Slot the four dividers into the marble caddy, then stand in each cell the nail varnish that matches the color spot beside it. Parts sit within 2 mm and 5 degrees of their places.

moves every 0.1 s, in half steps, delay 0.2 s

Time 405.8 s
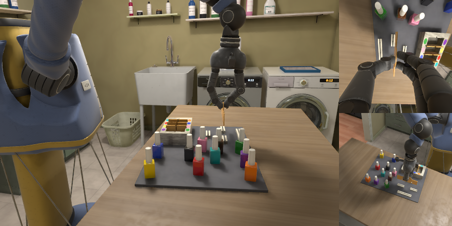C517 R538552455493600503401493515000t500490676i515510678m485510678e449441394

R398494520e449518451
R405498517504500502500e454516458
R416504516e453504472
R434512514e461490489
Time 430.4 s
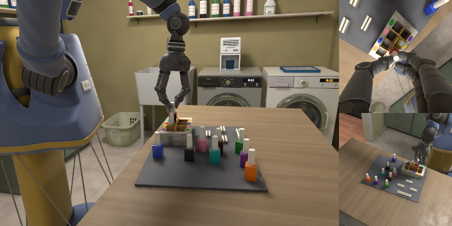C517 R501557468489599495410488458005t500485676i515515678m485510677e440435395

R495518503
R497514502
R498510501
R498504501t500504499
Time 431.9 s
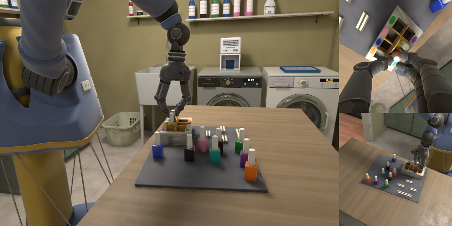C517 R500564468489599495410487458013t500481676i515519678m485514677e443438393

Rt500499500
R499496503t500497501i500502500m500504501
R499486503
R498472501t500498500m500503500
R497454502m500502500
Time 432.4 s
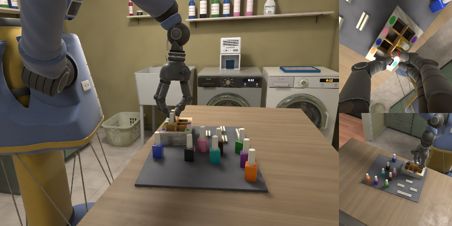C517 R501563468489599495410487458020t500478677i515521678m485520678e443438394

R499448498500502500500
R513458483500516500500
R529472464500530500500e489514478
R545484440500546500500e495528468
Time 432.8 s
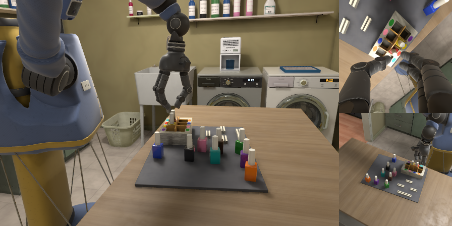C517 R501554467489599496408488462022t500477676i515522678m485521678e438435394

R558488425500560500500e496532467
R563492418498566501500e491514482
R565492414498568501500e490502495
R565492414497568499500
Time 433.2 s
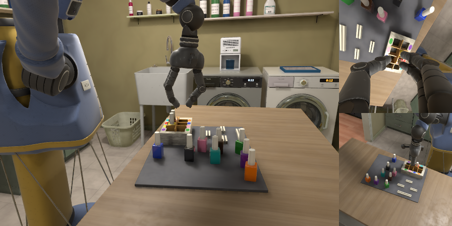C517 R513552452487599501401487501022t500477676i515522678m485521678e436439388

R567494413497570499500
R566500411497570499500e504508495
R567502410497570499500e506504499
R565500414497568499500
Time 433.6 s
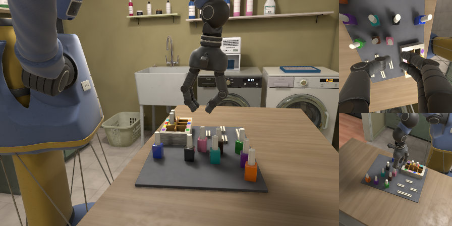C517 R527552433488599508414486548022t500477676i515522678m485521678e436441386

R563502415497568499500
R563506415497568499500
R560508422499564498500
R551512434498554497500
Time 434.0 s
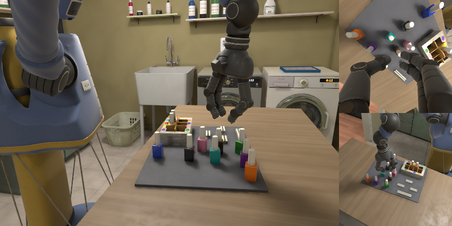C517 R541553414492599512447485584022t500477676i515522678m485521678e439446384

R538514451496542498500
R523516472497524499500
R508516490499510498500
R500508500
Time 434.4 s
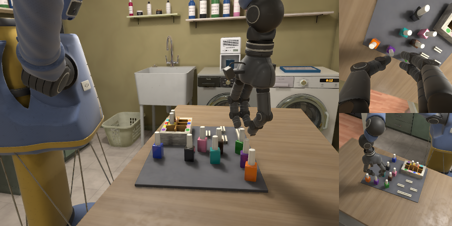C517 R549556403496599514475486596022t500477676i515522678m485521678e442451382

hold
hold
hold
R501506502500496500500
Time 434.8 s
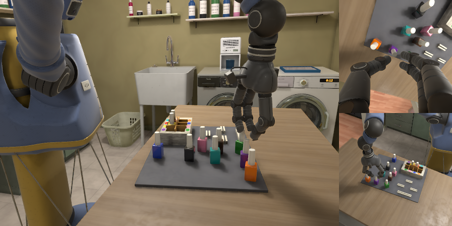C517 R550558402497599514476486596022t500477676i515522678m485521678e442452381

R501516502500492500500
R499526503
R499528503
R499524503499498498500
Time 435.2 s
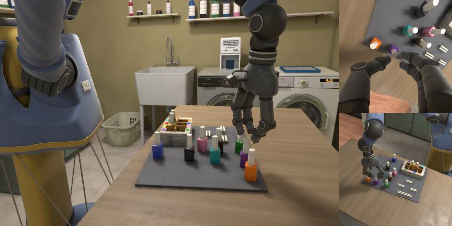C517 R550561403496599514473486595022t500477676i515522678m485521678e443453381

R499514503
R497506502
R497500502
hold
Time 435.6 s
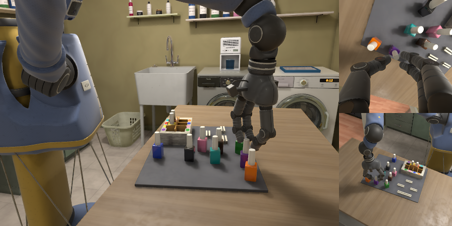C517 R550565403496599513472486595022t500477676i515522678m485521678e444455380

hold
Rt500505500i500495500m500495500
hold
Ri500495500
Rt500505500i500494500m500495500
Rt500502499i500498499m500499499
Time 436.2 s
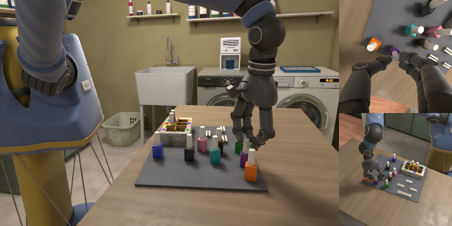C517 R550566403497599513472486595014t500481676i515518678m485518678e444455379

Rt500505499i500496499m500496499
Rt500505498i500496498m500496499
hold
Ri500495498
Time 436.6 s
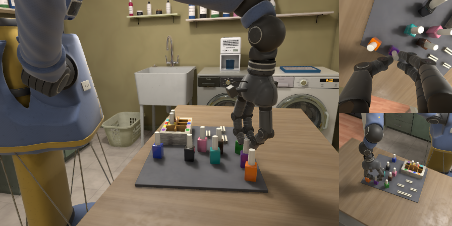C517 R550566403497599513472486595008t500484676i515516678m485514677e444455379

R497494502
R497488502t500504499
R498478504e505502501
R492462507500506500500m500499500
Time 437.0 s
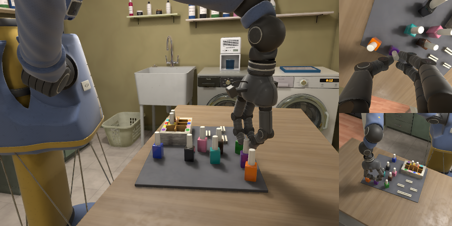C517 R550565403497599513472486595006t500485676i515515678m485511677e444455379

R482442516500514500500i500494499e482470513
R464428529500528500500e461460509
R445424545498544501500e442470493
R433438555500556500500e431478483
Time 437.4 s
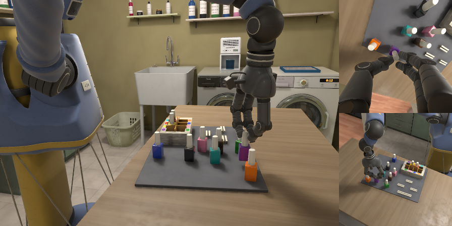C517 R548557404497599514479486597005t500485676i515515678m485511677e438449381

R425454562501562502500e429492475
R422466564501564502500e430496477
R423476563501564502500e434496479
R422482564501564502500e442506477
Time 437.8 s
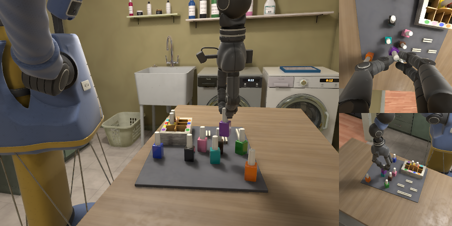C517 R534545416503599513520487597005t500485676i515515679m485511677e422446376

R420490565501564502500
R422498564501564502500i500495498e454510481
R423502565503566501500t500503499e452492494
R424508564503564501500
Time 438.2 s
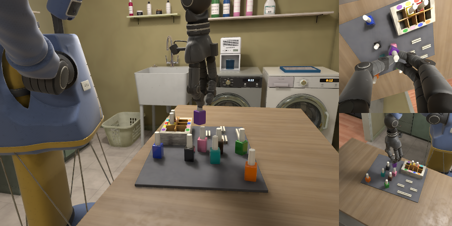C517 R518543429509599510561487578005t500485676i515515679m485511677e410447372

R423518563503562501500
R436528553501552502500
R451536539501540502500
R472534527501524502500
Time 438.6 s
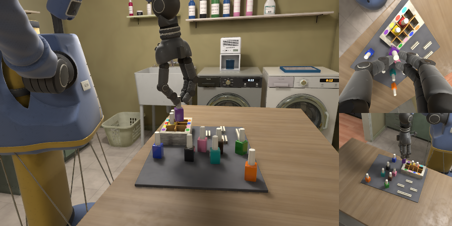C517 R503546442513599505589486542005t500485676i515515679m485511677e404446372

R487528513503510501500
R493516504
hold
R498498501500500500500
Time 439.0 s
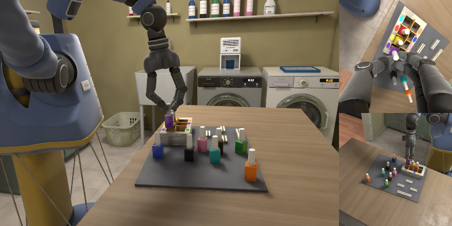C517 R498553446513599504595486528005t500485676i515515678m485511677e406448371

R499496503m500501500
hold
R501496506
R508498509500498500500
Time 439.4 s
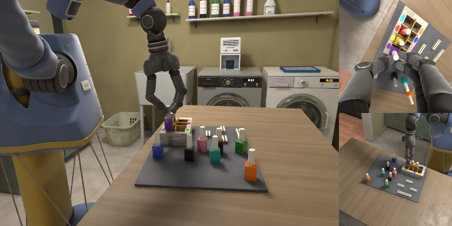C517 R498554446513599504595486528005t500485676i515515678m485511677e406448371

R509504511t500504499m500499500
R504510507
R498516501
R495522499
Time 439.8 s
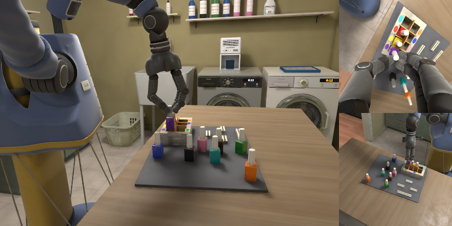C517 R499555448513599504595487529005t500485676i515515679m485511677e408447372

R496524500t500503499m500501500
R497522502t500502499i500496498
R497516502i500496499
R497512502m500501501
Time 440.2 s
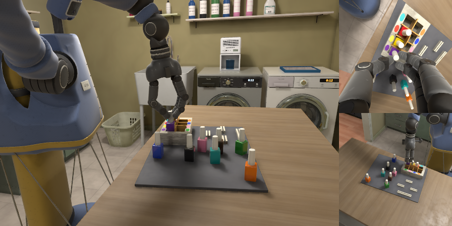C517 R499560447513599504595487529005t500485677i515515679m485511677e410449371

R498506504
Rt500503499i500495498
Ri500496498
R498498501t500502499
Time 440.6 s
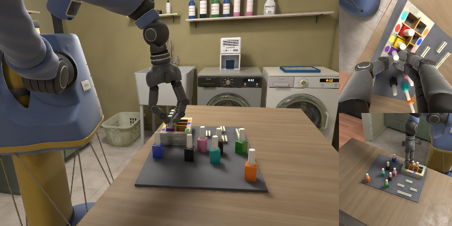C517 R499563447513599504595486529006t500485677i515515679m485512678e411450371

hold
Ri500496499
Rt500503499m500499499
R498494501i500495499
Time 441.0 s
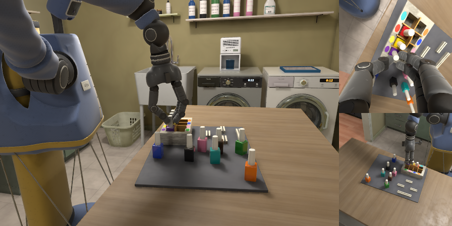C517 R499563447513599504595486529006t500485676i515515678m485512678e411450370

R498492501t500504499i500495498
hold
R499498503
R499500503
R499502503t500503499
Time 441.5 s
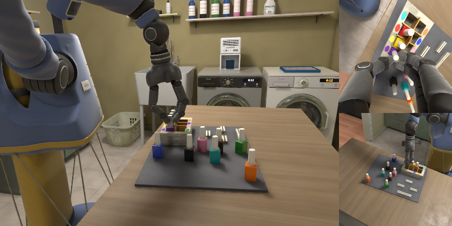C517 R499562447513599504595486529005t500485677i515515678m485511677e411450370

Ri500496499
Rt500502499
hold
R498500501
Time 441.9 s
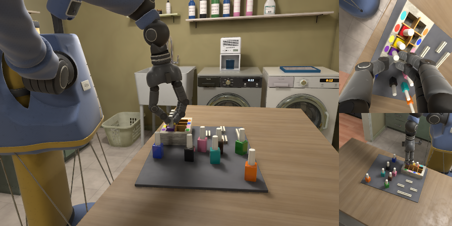C517 R499563447513599504595486529005t500485676i515516679m485511677e411450371

hold
R497494502
R497492502i500494498
R497494502500498500500t500503499
hold
R499500503i500495498
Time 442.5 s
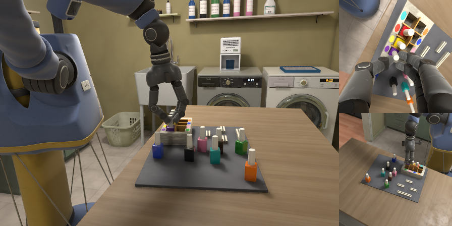C517 R499562447513599504595486529006t500485676i515515679m485511677e411450370

R499502503
hold
R497500502
hold
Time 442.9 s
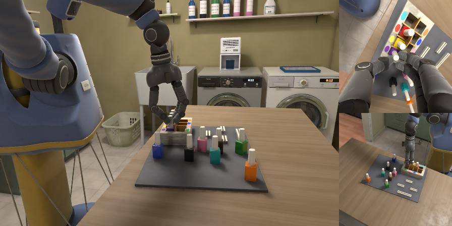C517 R499563447513599505594486530005t500485676i515515678m485511677e411450370

hold
Rt500502499i500496499
R498502501t500501500i500499500
Rt500499500i500501500m500501500
R497502502t500497500i500502500m500503500
Rt500496500i500503500m500504500
Rt500495500i500504500m500505500
R499500503i500504500
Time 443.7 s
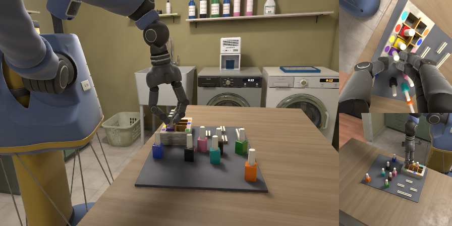C517 R499563447513599505594486530009t500483676i515517678m485513677e411450370

Ri500502500m500503500
Rt500499500m500503501
Ri500499500
R497496502t500497501i500501500m500504501
R497486502
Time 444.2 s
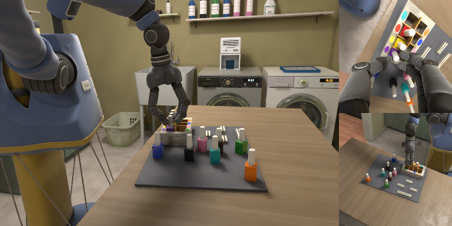C517 R499564447513599505594486530017t500480676i515520678m485518677e411450370

R498470501
R503444498500496500500t500499500
R512426493500486500500m500501500
R535428477498468501500
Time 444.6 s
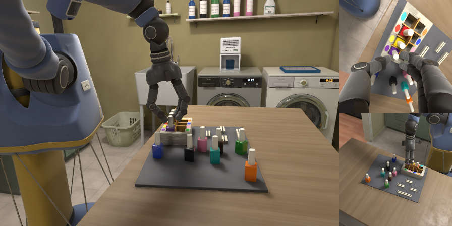C517 R499558447513599505594486531021t500477677i515521678m485521678e409448371

R555442460498448501500
R566464451500438500500e514500503
R568486447499434498500e524504502
R566508446499434498500
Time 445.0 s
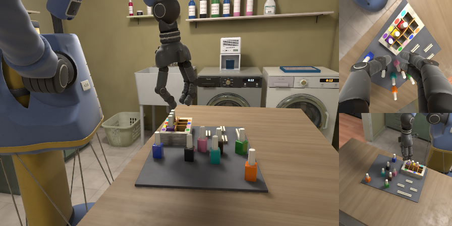C517 R509546439510599509579487560022t500477677i515521678m485521678e408445373

R563524453499438498500
R548540464499452498500
R530548477497468499500
R513542490499484498500
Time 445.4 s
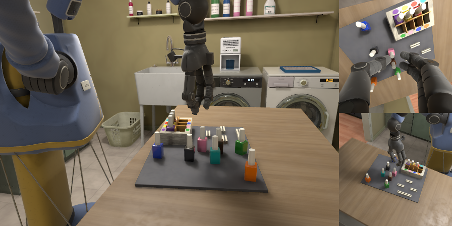C517 R522551429505599513547486587022t500477677i515521678m485522678e416445375

R502526499
R497510502
hold
hold
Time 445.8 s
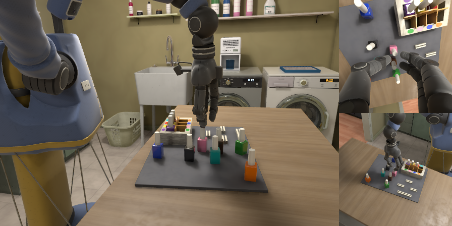C517 R524558427505599513540486590022t500477677i515521678m485522678e419447375

hold
R498506501499500498500
R499514503499502498500
R499524503
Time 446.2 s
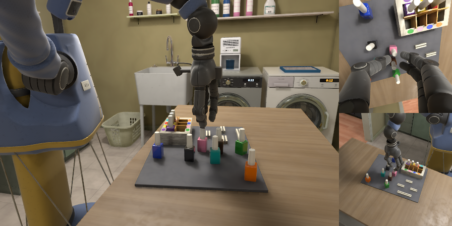C517 R524558427505599513540486590022t500477677i515521678m485522678e419447374

R499528503
R498524501
R498516501
hold
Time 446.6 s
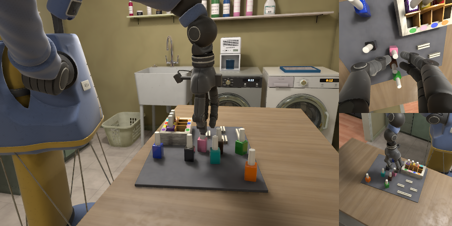C517 R524564427506599512541486590022t500477677i515521678m485522678e421450373

hold
hold
Rt500505500i500494500m500495500
hold
Rt500505500i500494500
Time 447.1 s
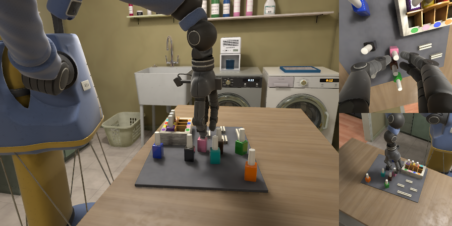C517 R524565427506599512541486590022t500477677i515521678m485521678e421450373

Rt500505500i500495500m500495500
Rt500502499i500497499m500499500
Rt500505498i500496498m500497499
Rt500505497i500495497m500497498
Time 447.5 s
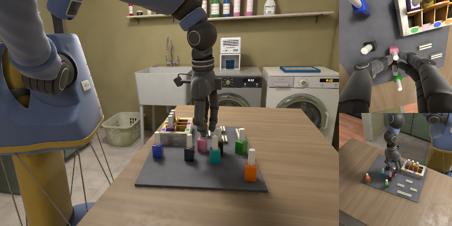C517 R524565427506599512541486590010t500483677i515515679m485516678e421450373

Rt500506498i500495498m500496499
hold
hold
R497488502t500504499
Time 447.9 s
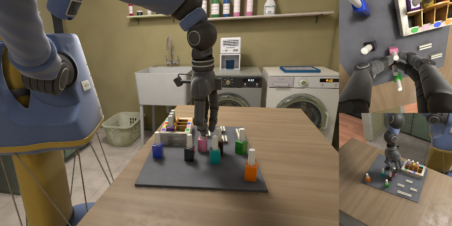C517 R524565427506599512541486590006t500485676i515515678m485512677e421450373

R497480502i500493498
R495462510
R489440521498498501500
R478430541498496501500
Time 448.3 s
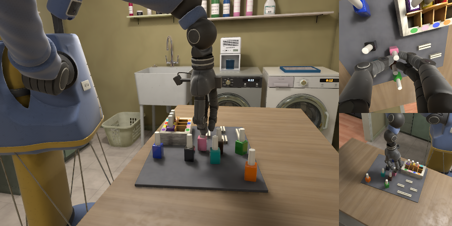C517 R524562428506599513541486590006t500485676i515515678m485511677e420449374

R466434567500494500500
R459452583500492500500
R455470588500492500500
R456488582501492502500
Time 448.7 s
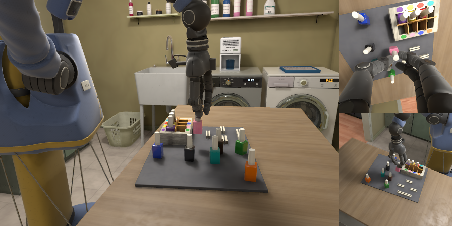C517 R519550438506599512538487591006t500485676i515514678m485511677e417441378

R462504569
R474514551503496501500
R488518526
R494512509
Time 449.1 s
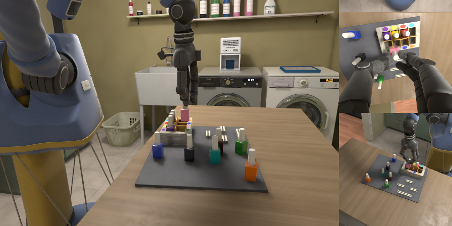C517 R512549453505599512534487593006t500485676i515514678m485511677e418438381

hold
hold
hold
R493500504500496500500
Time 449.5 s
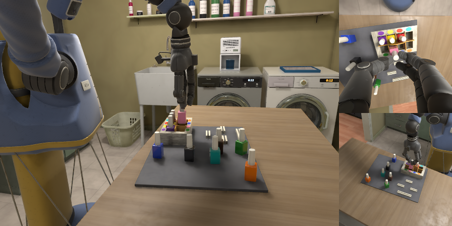C517 R511552455505599513534486593006t500485676i515514678m485511677e418440380

R490502506500494500500
R491504505
R495506503
R498508501
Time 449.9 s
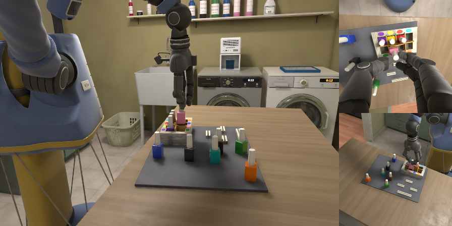C517 R510552456504599513531486594006t500485676i515514678m485511677e418440380

R499506503
R499502503
hold
hold
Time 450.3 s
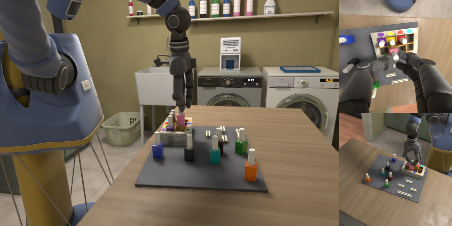C517 R510554456504599513531486594006t500485676i515514678m485511677e419440380

R497496502
R497498502
R498502501
R497508499
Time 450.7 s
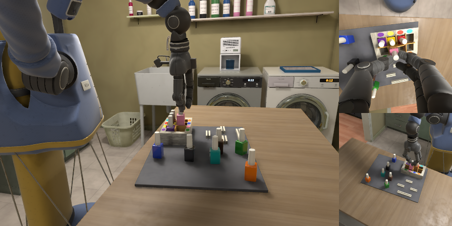C517 R509554456504599513531486594006t500485676i515514678m485511677e419441380

R498518501
R498526501
R498526501
R498520501
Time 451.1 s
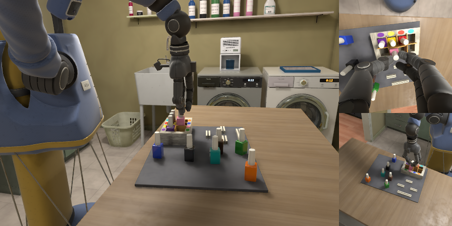C517 R510558455504599513531486594006t500485676i515514678m485511677e421442379

R499514503
R499510503
hold
R497498502
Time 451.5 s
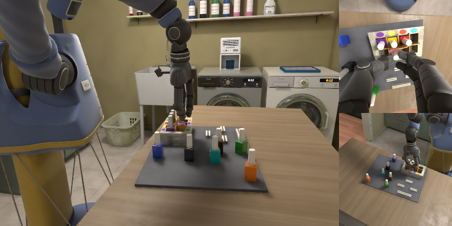C517 R510563455504599513531486594006t500485676i515514678m485511677e423443379

hold
hold
R498500501i500495499
Rt500501500i500498500
R497502502t500499500i500501500m500501500
